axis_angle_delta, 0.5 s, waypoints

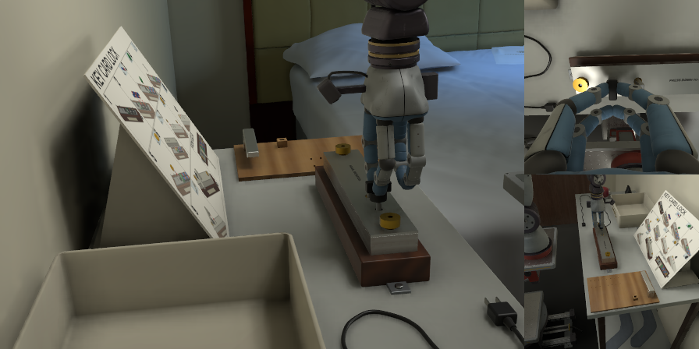R 642 67 902, -1 0 -100, 0 -100 0, 6, tips 18 -9 146, 18 13 146, -18 7 144, -18 -4 143. Camera 855 799 1205, -6 -93 -36, -99 9 -5

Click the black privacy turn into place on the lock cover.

position: -0.1 0.1 -1.1; rotation: -0.87 0.13 0.48 1.1; gripper: 0.0; thumb: 0.0 1.7 -0.9; index: 0.0 -2.6 -1.3; middle: 0.0 -1.9 -1.0; ring: 0.0 1.9 -1.1
